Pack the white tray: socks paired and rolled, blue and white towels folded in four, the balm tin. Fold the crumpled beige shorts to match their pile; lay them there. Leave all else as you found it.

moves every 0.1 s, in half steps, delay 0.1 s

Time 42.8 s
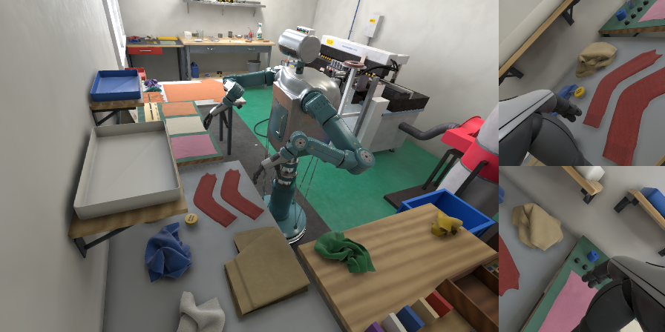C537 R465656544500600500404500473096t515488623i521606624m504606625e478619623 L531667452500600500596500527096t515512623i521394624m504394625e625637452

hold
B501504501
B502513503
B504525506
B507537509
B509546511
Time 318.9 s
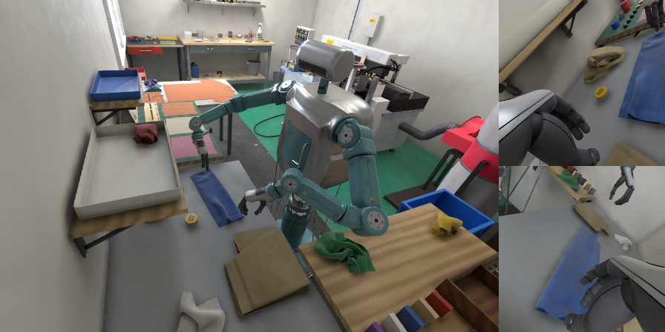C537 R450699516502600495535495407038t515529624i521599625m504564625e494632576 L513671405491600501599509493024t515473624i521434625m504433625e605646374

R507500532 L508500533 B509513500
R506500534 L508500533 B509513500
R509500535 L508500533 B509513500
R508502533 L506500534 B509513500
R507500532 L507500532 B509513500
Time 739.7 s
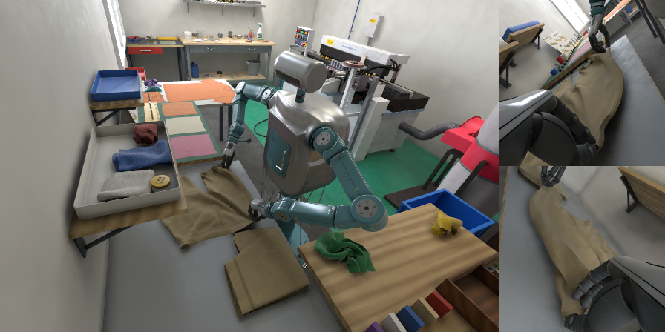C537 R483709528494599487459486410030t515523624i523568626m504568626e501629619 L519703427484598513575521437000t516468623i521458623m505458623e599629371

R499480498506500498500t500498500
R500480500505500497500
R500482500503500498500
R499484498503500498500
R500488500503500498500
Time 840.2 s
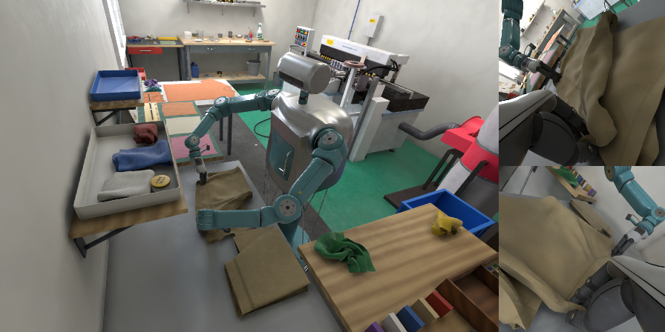C537 R452712491504599490541489409004t515534625i522551626m504555626e472637571 L465711414482598503510505401004t515463625i521443626m504447626e542653392

Rt500506499m500494499 L500500500t500494499i500507499m500506499
R498500501499500498500t500503499i499499500m500493499 Lt500492499i500507498m500505499
Rt501512497i499495498m500496498 Lt500495499i500504499m500503499
R500500500t502524491i498486494m501494496 L500500500t501483494i499511496m501506497
R500498500t504536485i497479490m501490494 L500498500t503471487i498519492m501511494
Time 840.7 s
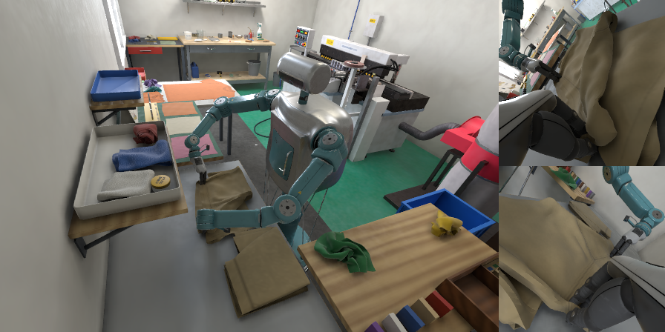C537 R452712491505599489540488409001t515535626i522551626m504551626e472638571 L465711414482598503510505401000t515462626i521447626m504450627e542653392

Rt505537482i496477488m501489493 Lt504463482i498524488m501514492
R500498500i496478489 L500498500t504464482
Rm501489494
hold
Ri497477488
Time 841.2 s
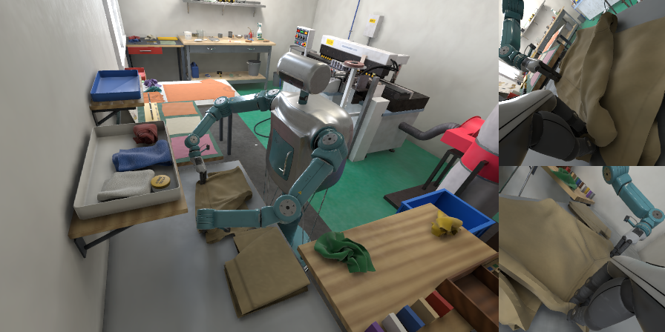C537 R452711491505599489540488409000t515536625i522551626m503551625e472637571 L465710414482598503510505401000t515461625i521448626m506452626e542653392

hold
R500498500 L501498502
R504490502 L508492504503496501500
R509482506499502498500 L514486507506492501500
R510474508 L520478508506490501500e535500470
R510470508498502501500e500476522 L522472512506490501500
R511466509498502501500 L524468511506490501500
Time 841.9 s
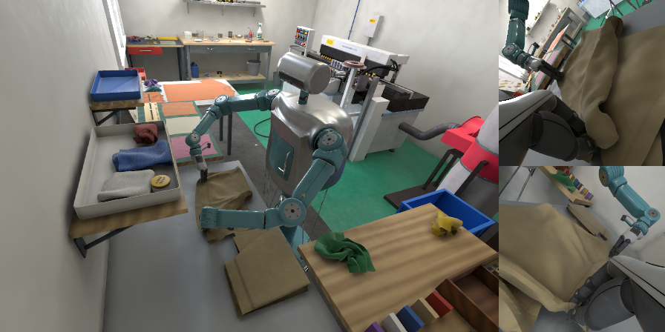C537 R453707492505599488539487409000t515536625i522551626m503551625e472634575 L469707416481598505515508401000t515461625i521448626m506452626e549653387

R511462509499502498500 L525464512508488502500
R513460508499502498500 L525462512508488502500
R513456508499504498500 L525460512507490500500
R512452511497506499500 L529454515506490501500
R515448512494506502500 L533448517506488501500
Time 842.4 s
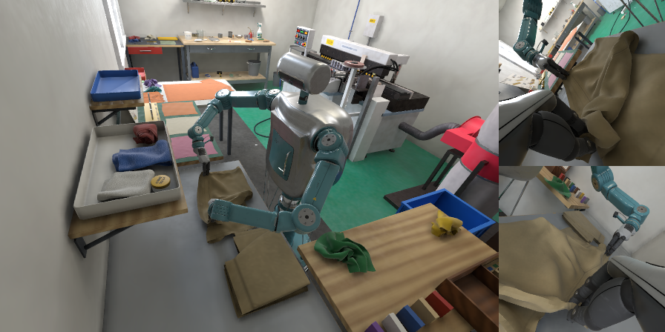C537 R456696495505599487537486408000t515536625i522551626m503551625e473628582 L475696419479597509525514404000t515460625i521448626m506452626e559652380

R516438513492508503500e516466542 L538442518507488500500
R516432513493510504500 L538434518507488500500
R516428513493510504500 L539428520507488500500
R517426515492508503500 L539424520507488500500
R517422515492508503500 L538420518507488500500
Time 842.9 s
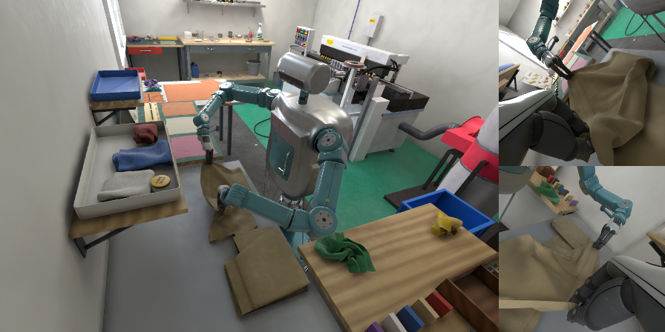C537 R460679498500598480530481406000t515536625i522551626m503551626e479620594 L485679425477597511536519409000t515460625i521448626m506452626e569646373

R516420513494508502500 L535418517507488500500
R515420512494508502500 L530420516506488498500
R514422510492508503500e523472528 L523422513507488500500e512464485
R511422509492508503500 L518422509507492503500
R511422509493506500500 L517422508507494503500
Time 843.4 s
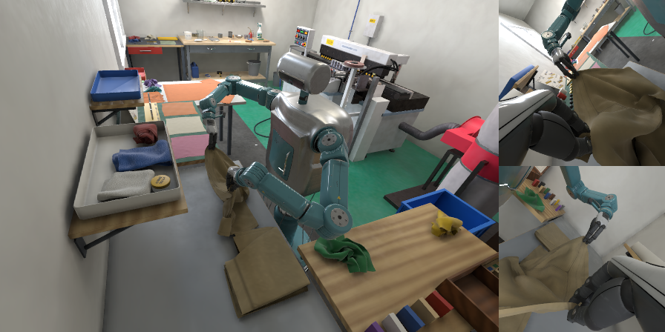C537 R464660501496597475524476406000t514536625i522551626m503551626e484614601 L493660429476596514545524414000t515460625i521448626m506452626e574639370

R510422508493504500500 L514422507507494503500
R510422508493504500500 L512422507507494503500
R510422508493504500500 L513422506507494503500
R512422507493504500500 L513420506508494504500
R509420506493504500500t505536483 L512420507506496506500
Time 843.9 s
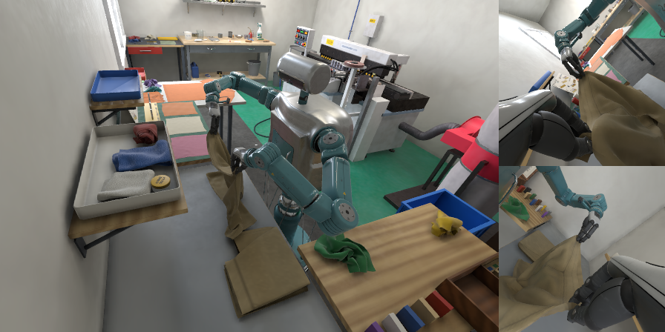C537 R467637503493594468519469407000t514536625i522551626m503551626e489609606 L497637431472594518549531419000t515460625i521448626m506452626e574631367

R509418506493504500500e509478506 L509420506505496504500e491486497
R509418506493504500500e508476504 L509418506507494503500e486466497
R509418506493504500500e507480503 L508416504507494503500
R508418504493504500500e502484499 L507416503508494504500
R505414504492504498500e501480497 L506416501508494504500
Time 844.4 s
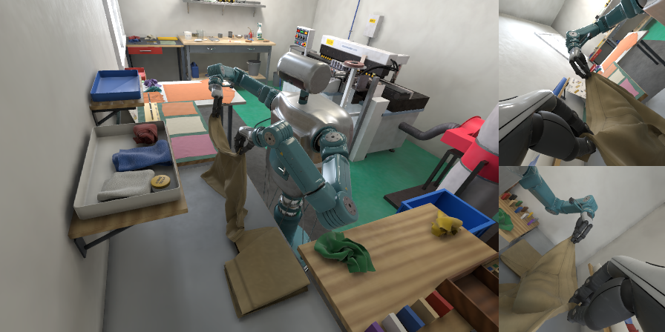C537 R469615505492592462515463408000t514537625i522551626m503552626e491604607 L499615432467592522552537423000t515460625i521448626m506452626e569622367

R508414504493504500500e502472496 L506416501506494506500
R508420504493504500500e500474493 L504420502505494504500
R504450502e497490495 L501450502
Re498496497 L499482498501500502500
hold
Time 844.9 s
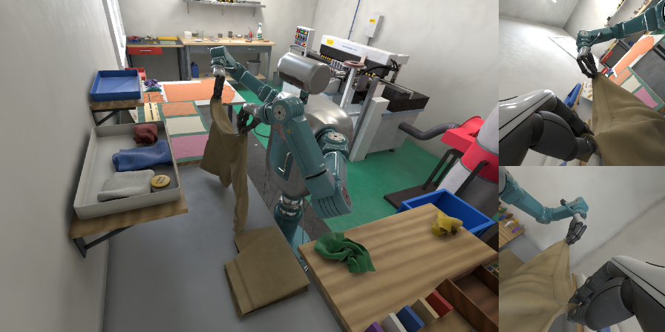C537 R471597505491590457513458410000t514537625i522551626m503552626e490599605 L500597433463590524554542427000t515460625i521448626m506452626e564615368

R500500500498500501500
hold
R500500500
hold
hold
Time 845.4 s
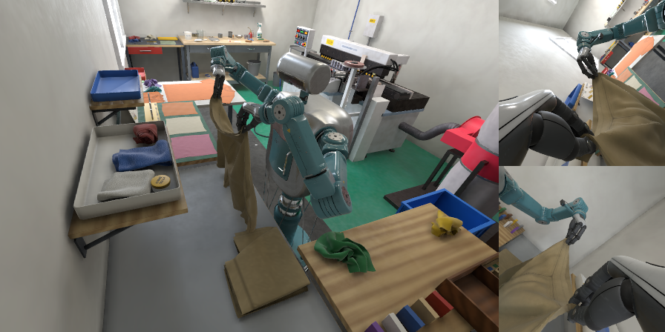C537 R471597505491590457513458410000t514537625i522551626m503552626e491599605 L500597433463590524553542427000t515460625i521448626m506452626e564615368

hold
hold
hold
hold
hold
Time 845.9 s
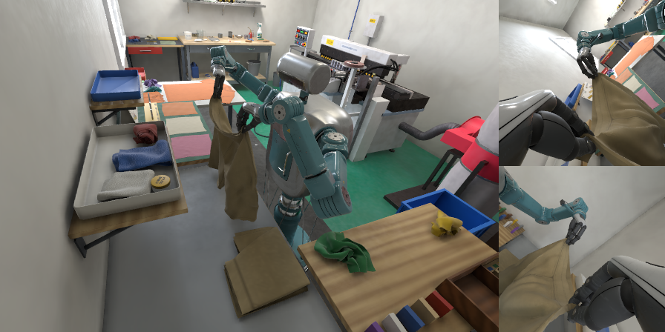C537 R471597505491590457513458410000t514537625i522551626m503552626e491599605 L500597433463590524553542427000t515460625i521448626m506452626e564615368

hold
hold
hold
hold
hold
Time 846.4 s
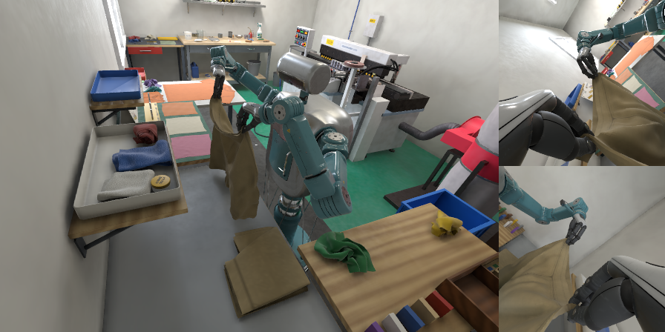C537 R471597505491590457513458410000t514537625i522551626m503552626e491599605 L500597433463590524553542427000t515460625i521448626m506452626e564615368

hold
hold
hold
hold
hold
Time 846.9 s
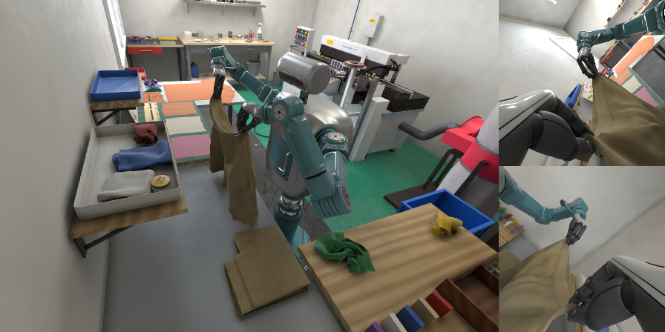C537 R471597505491590457513458410000t514537625i522551626m503552626e491599605 L500597433463590524553542427000t515460625i521448626m506452626e564615368

hold
hold
hold
hold
hold
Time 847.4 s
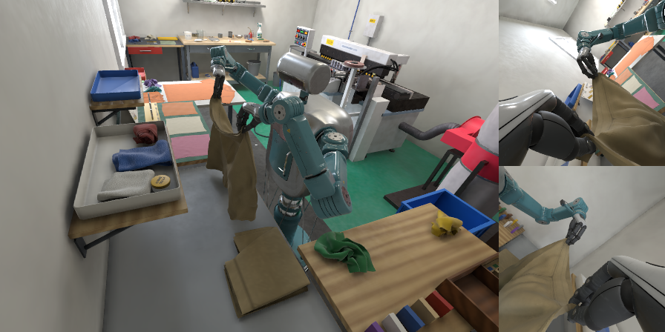C537 R471597505491590457513458410000t514537625i522551626m503552626e491599605 L500597433463590524553542427000t515460625i521448626m506452626e564615368

hold
hold
hold
hold
hold
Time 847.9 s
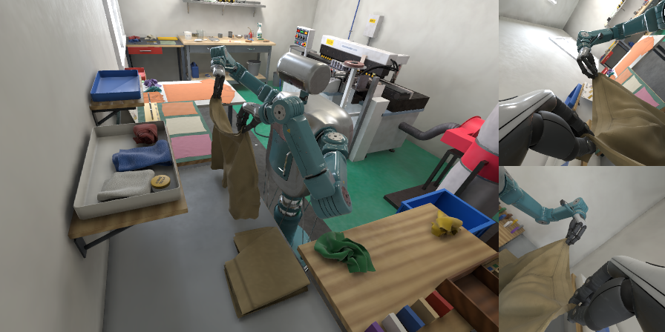C537 R471597505491590457513458410000t514537625i522551626m503552626e491599605 L500597433463590524553542427000t515460625i521448626m506452626e564615368

hold
hold
hold
hold
hold
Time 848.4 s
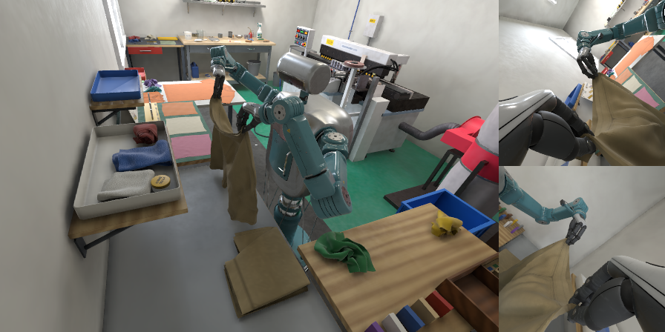C537 R471597505491590457513458410000t514537625i522551626m503552626e491599605 L500597433463590524553542427000t515460625i521448626m506452626e564615368

hold
hold
hold
hold
hold
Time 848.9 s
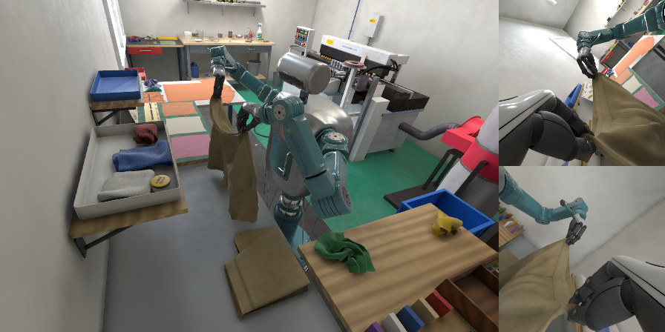C537 R471597505491590457513458410000t514537625i522551626m503552626e491599605 L500597433463590524553542427000t515460625i521448626m506452626e564615368

hold
hold
R529500515504498495500 L529500515501502494500
R558502529505496489500 L558502529505504489500
R564506532505494489500 L566506531506504487500
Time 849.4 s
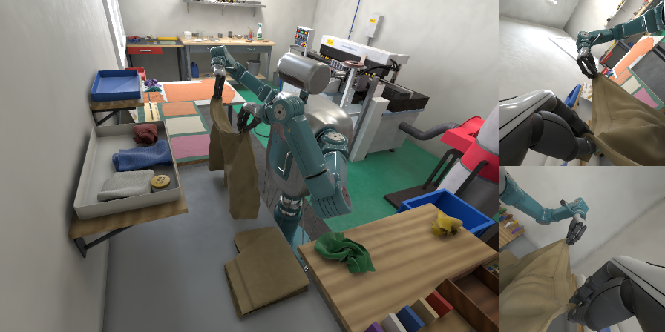C537 R474597507493591458513459410000t514537625i522551626m503552626e493600608 L504597435466590525554541426000t515460625i521448626m506452626e566615367

R555510528507494488500 L555510526504506488500
R537514519506494487500 L538514518503506486500
R522518512506494487500 L522518512503506486500
R511530505507494493500 L509528506501506490500
R502542499508496497500 L501542502498504494500
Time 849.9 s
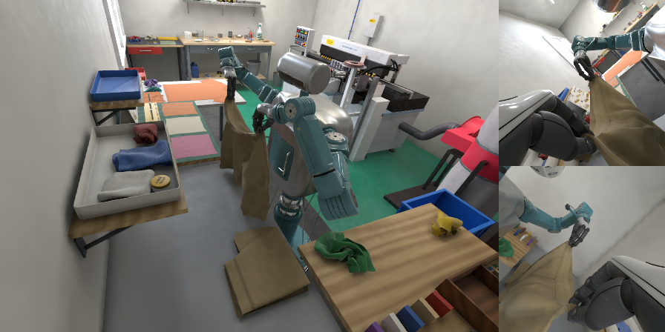C537 R486601513505593463513462408000t514537625i522551626m503552626e496603611 L515601440477593530554537425000t515460625i521448626m506452626e569616367

R495560496507496500500 L496560498497504495500
R492574496506496501500 L492574496495504496500e527528497
R491578497506498501500 L491580497493502497500e528524498
R491578497506498501500 L489580498495502496500
R487576494506496501500 L487576494496502498500
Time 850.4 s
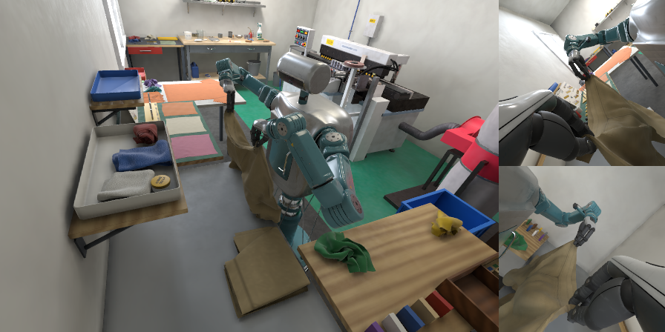C537 R485619512506595468516468407000t514536625i522551626m503552626e497607612 L514619440482595526553532422000t515460625i521448626m506452626e575624366

R483572492506496501500 L484572494496504498500
R480570492504496502500 L480568492496504498500
R477570491504496502500 L475568490496504498500
R473570489 L472570490496504498500
R470570487504498499500e478502485 L471570488
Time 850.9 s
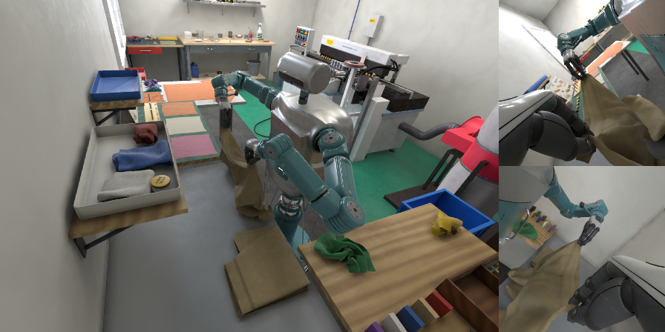C537 R479639510506596472520472406000t514536625i522551626m503552626e494611610 L508639438485596524551528419000t515460625i521448626m506452626e577632367

R468568488506496501500e476504478 L468570488496502498500
R467566486504496502500e475510480 L467570486496504498500
R467568486504496502500 L465568487496504498500e487524509
R468562488 L468562488496502498500
R480538492 L480538492497502499500
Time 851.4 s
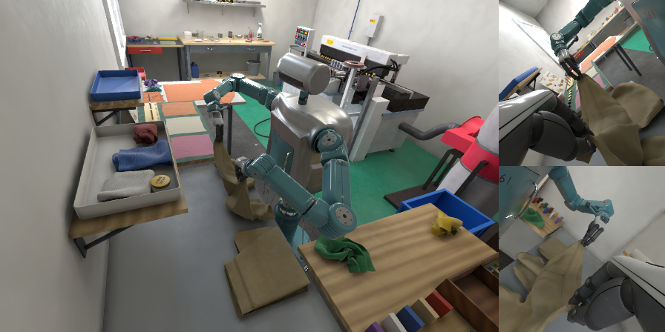C537 R471657506506597476523475406000t514536625i522551626m503552626e487613604 L500657434488597522549525416000t515460625i521447626m506452626e574639369

R493514497
hold
hold
hold
hold
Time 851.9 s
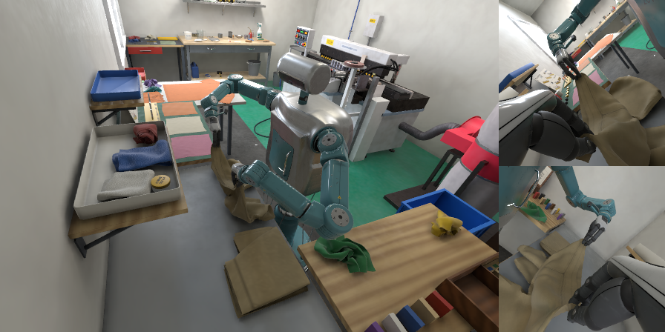C537 R469661506506597476523475406000t514536625i522551626m503552626e487614604 L498661434488597521548524416000t515460625i521447626m506452626e574640370

hold
hold
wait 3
R478524493502498503500 L477524491498500501500
R457548483503496505500 L456548484494502502500
R447560478503496505500 L446560480494504502500
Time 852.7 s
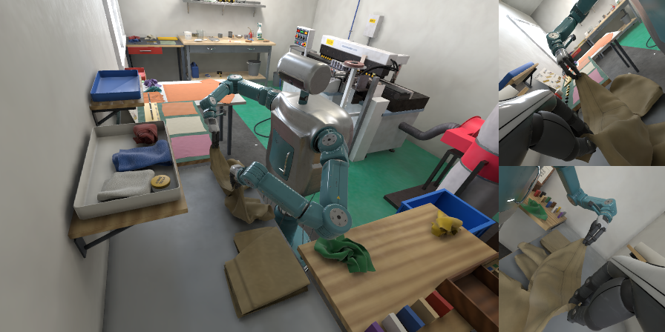C537 R465665504504597477525477406000t514536625i522551626m503552626e484615600 L494666432487597519548523415000t515460625i521447626m506452626e571642371

R448558479502496506500 L448558479495504503500
R453554480502498506500 L453556480495502503500
R453554480502498506500 L455552482495502503500
R453552480502498506500 L453552483494504502500
R455552482502496506500 L456552484492504503500
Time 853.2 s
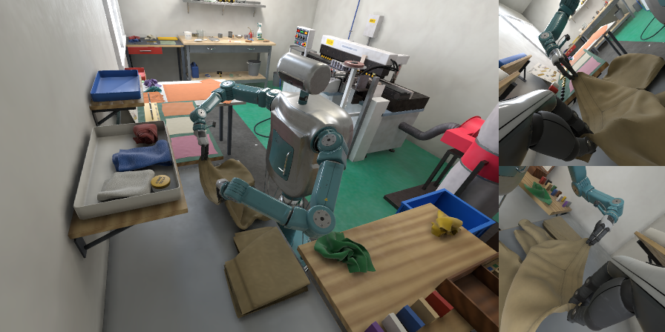C537 R451680498501598479529480406000t514536625i522551626m503552626e476622590 L480681427486598516544520413000t515460625i521447626m506452626e562649377

R457550483502498506500 L457550483
R460548483502500506500e484520461 L460548483496500505500
R461548485501500504500e486520461 L461548485
R461548485501500504500 L461546485497500502500
R461546485499500506500 L461546485497500502500
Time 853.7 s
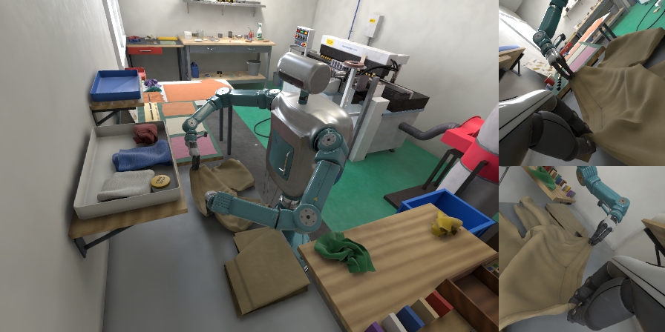C537 R440694494497598480531482407000t514536625i522551626m503552626e472629579 L469694422484598513542519411000t515460625i521447626m506452626e554653383

R464544485499500506500 L461544485496500505500
R467544486501500504500 L464544485496500505500
R466542484501500504500 L465542487
R467542486501498504500 L468540488498500504500
R469538489499498506500 L471538488496500505500
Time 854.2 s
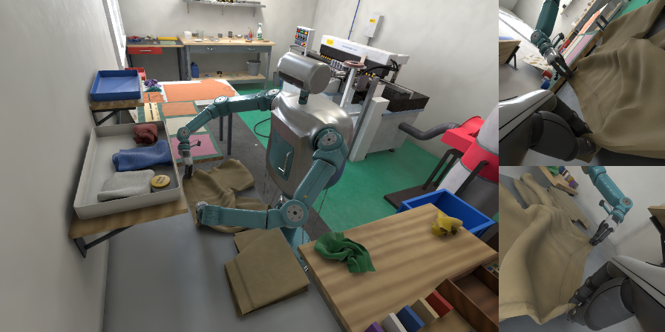C537 R431705490494598479533482407000t514536625i522551626m503552626e471637567 L460706418481598511541518411000t515460625i521447626m506452626e546655391

R481524493 L481524493497500502500
R493508497
R500500500501502502500
hold
hold
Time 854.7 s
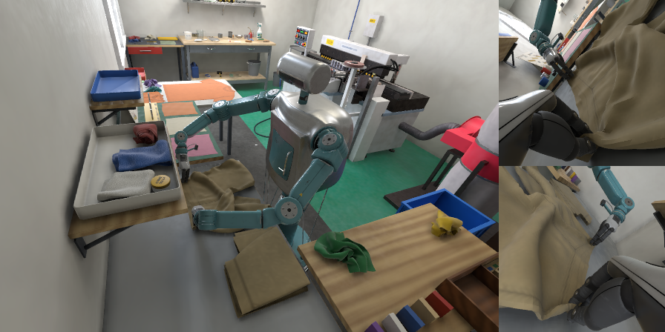C537 R429708489492597479533483407000t514536625i522551626m503552626e471640563 L457709417480598510541517410000t515460625i521447626m506452626e544655393

R498504504i497478489
R497506507t503524489i498488494m501497496
R497504509t502501497i499508499m501512499
R497502509t501485499i500519500m501521500
R497502509t501480500i499523500m500517500
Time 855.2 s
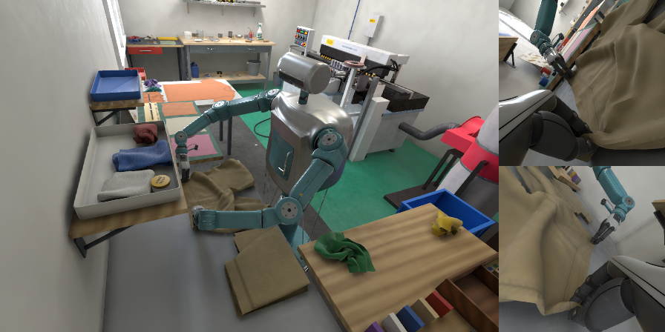C537 R428709491492597479533483407010t515535623i521558625m504563625e471640564 L457709417480598510541517410000t515460625i521447626m506452626e544655393

R498500508t500482501i500518500m500513500
R498488508t500493500i500508500m500505500
R497474507i500501500e493478512
R496460508
R498456511
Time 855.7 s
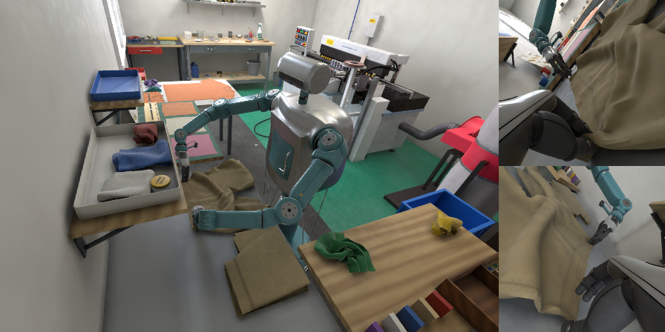C537 R427704493492597479533483407041t515519624i521574625m504574625e470636567 L457709417480598510541517410000t515460625i521447626m506452626e544656393

R501460512501510497500
R502464513501522494500
R507468517501528494500
R512466521501528494500
R517468525500526493500
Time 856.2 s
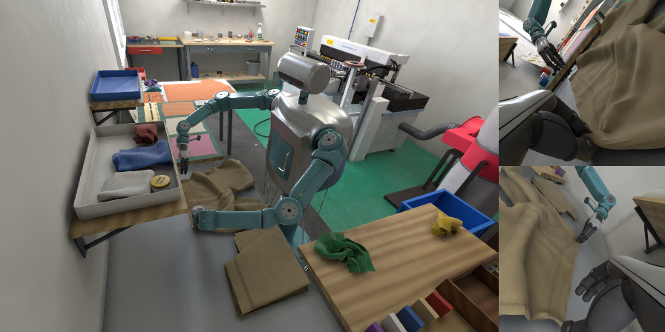C537 R428695497492598482515483403040t515519624i521574625m504574625e472629578 L457709417480598510541517410000t515460625i521447626m506452626e544656393

R522470529500526493500
R528472532501528494500e518458553
R532472534501528494500
R536472536501528494500
R540474538501526494500
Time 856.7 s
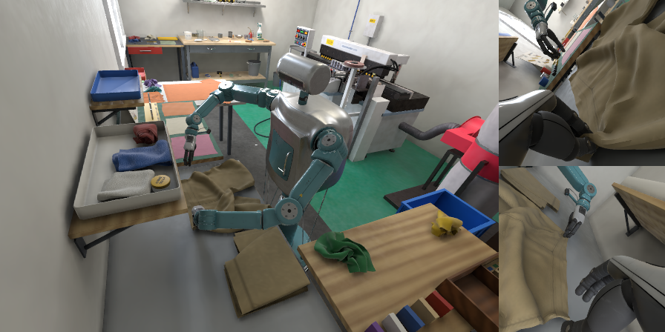C537 R436687506492599485488484402040t515519624i521574625m504574625e478619593 L457709417480598510541517410000t515460625i521447626m506452626e544656393

R545476542500526493500
R547476546502528492500
R551478548502528492500
R549482545501526494500
R532490527499516496500
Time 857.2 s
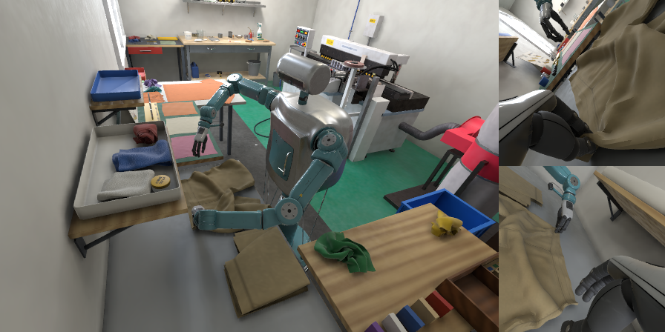C537 R448681518494599487464486408040t515519624i521574625m504574625e490614607 L457709417480598510541517410000t515460625i521447626m506452626e544656393

R511496509501506497500
hold
hold
hold
L499480506501496502500
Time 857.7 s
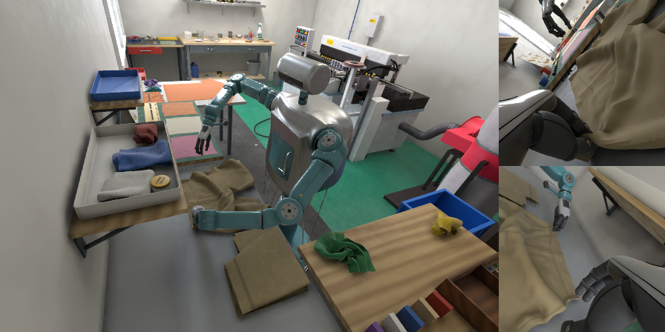C537 R450680519495599487461486409040t515519624i521574625m504574625e492614609 L457709417480598510541517410000t515460625i521447626m506452626e544656393

L498462511502492503500e517490482
L497456517503490505500e517488479
L495456522503488505500
L493458526503488505500
L493460529503490505500
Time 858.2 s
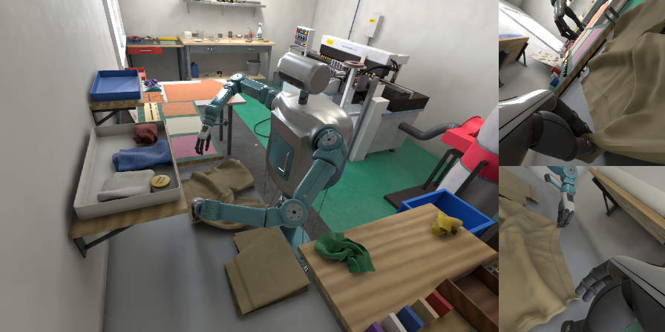C537 R450680519495599487461486409040t515519624i521574625m504574625e492614609 L456698422475596510549521415000t515460625i521447626m506452626e547654388

L492460532503490505500
L490460535503488505500
L488462539505486504500
L487462545508486504500
L482460553511486505500
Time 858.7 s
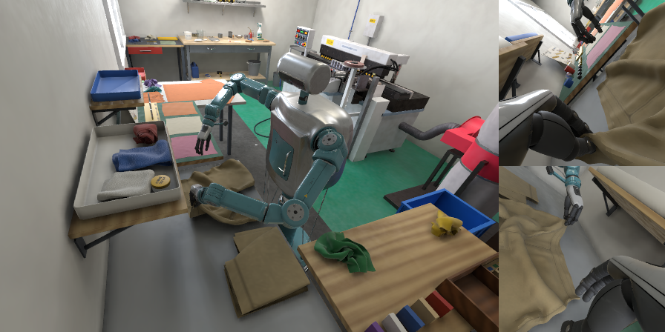C537 R450680519495599487461486409040t515519624i521574625m504574625e492614609 L453687432470595510557526422000t515460625i521448626m506452626e547653388

L478458560511486505500
L475462564508486504500
L474466565508484504500
L474476565509484506500
L474484563509486506500
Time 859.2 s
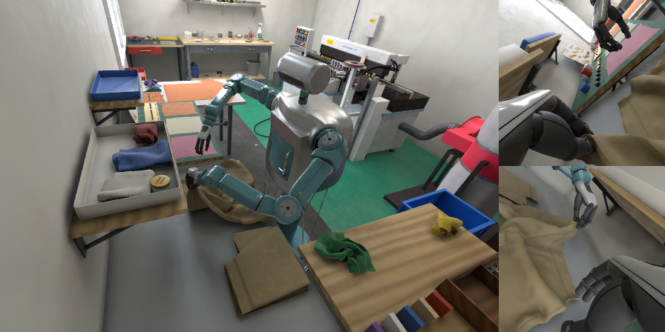C537 R450680519495599487461486409040t515519624i521574625m504574625e492614609 L446678449464592514565535433000t515460625i521448626m506452626e541654394

L475498560508488504500
L475510557507492503500
L475522557508494502500
L475530557508494502500
L476538554507492503500
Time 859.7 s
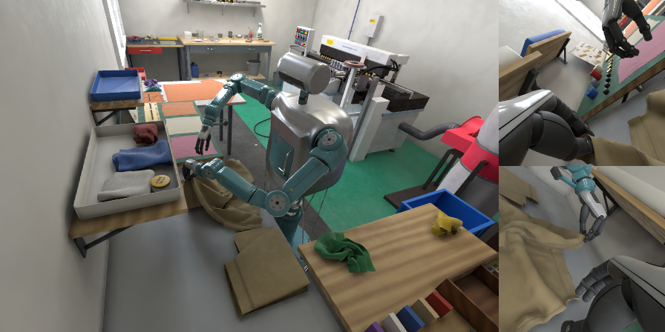C537 R450680519495599487461486409040t515519624i521574625m504574625e492614609 L439681465462591518570541441000t515460625i521448626m506452626e535658406

L475540553507492503500
L477540549507494503500
L479540545507494503500
L482538541504494502500
L484536537
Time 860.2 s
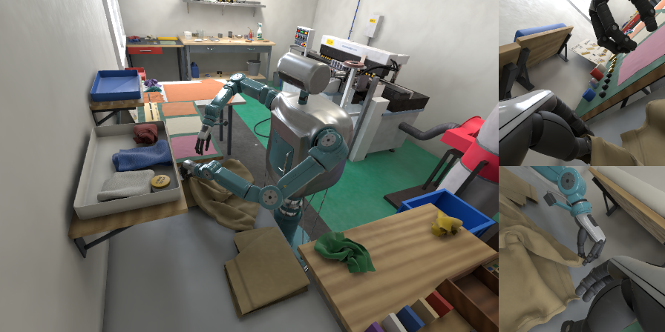C537 R450680519495599487461486409040t515519624i521574625m504574625e492614609 L433692478459589520572545447000t515460625i521448626m506452626e532663419

L484536534500498500500
L485538532500496500500e484492534
L484538530e483486528
L484536527e483486528
L488538525500498500500e484488530
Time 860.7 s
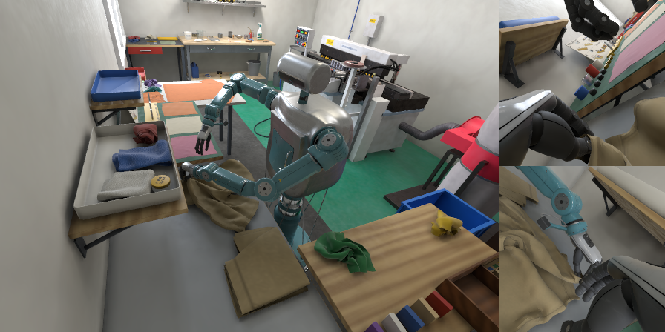C537 R450681519495599487461486409040t515519624i521574625m504574625e492614609 L429702486458589519573545449000t515460625i521448626m506452626e528661428

L489536519500496500500e485486529
L492522510
L498508504
hold
hold
L499504506500502500500
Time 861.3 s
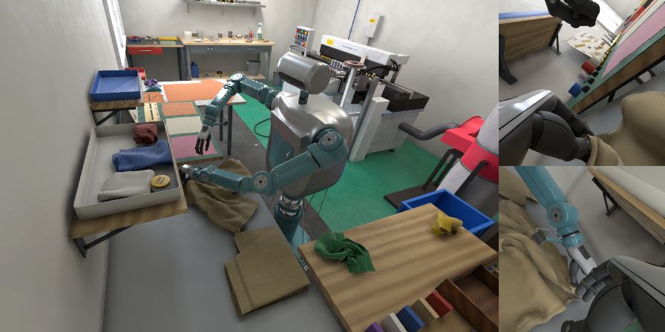C537 R450680519495599487461486409040t515519624i521574625m504574625e492614609 L427707489458589519574545450000t515460625i521448626m506452626e526659432

L498508508500504500500
L498508511500504500500e485478503
L498508508500504500500
hold
hold
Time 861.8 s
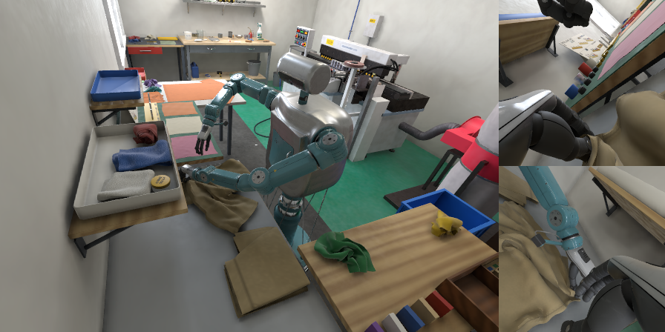C537 R450680519495599487461486409040t515519624i521574625m504574625e492614609 L427709491459589520572545447000t515460625i521448626m506452626e523655433

hold
L497500502t504469485i498520490m499508494
L493500504t502489494i500502498m499494499
L493500504t500512499i500485500m499482501
L493498504t500522500i500480499m501480500
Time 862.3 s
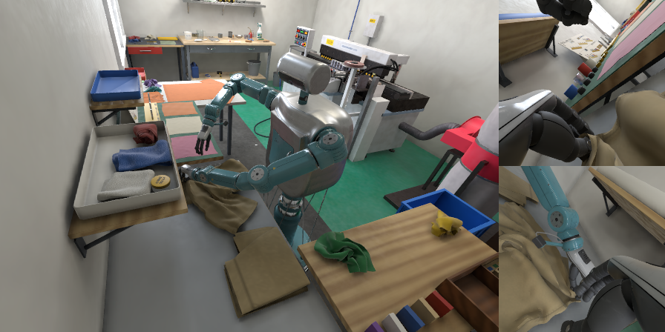C537 R450680519495599487461486409040t515519624i521574625m504574625e492614609 L426708491459589520572545447001t515460624i522444626m504445625e522654435

L495498503t500524500i499480499m501485499
L497496502t500514500i500489499m500488499
L500490500t500506500i500497500m500493500
L500482500t500503500
L499472498
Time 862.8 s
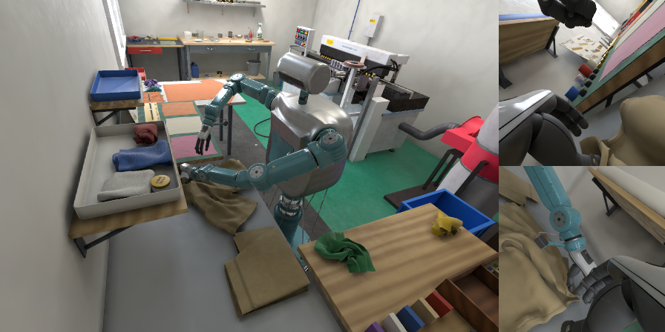C537 R450680519495599487461486409040t515519624i521574625m504574625e492614609 L426706492459589520572545447042t515483624i521425625m504426625e522653435

L499462498t500499500
L500460500t500498500
L502464499
L506468494501500497500e498488475
L510474486499500496500
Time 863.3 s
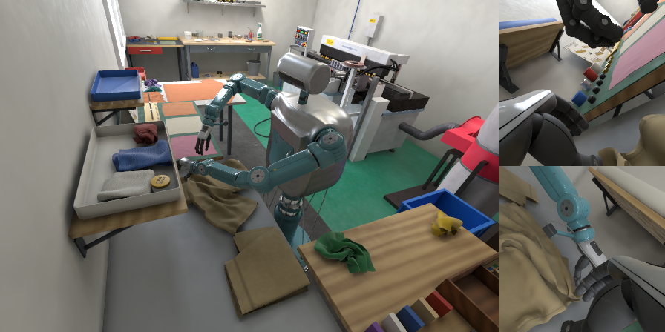C537 R450680519495599487461486409040t515519624i521574625m504574625e492614609 L426697491459589520572545448041t515481624i521426625m504425625e522652429

L519476471498502494500
L527478461497502492500
L535480451497500492500
L540482445498500494500
L544484440498502494500
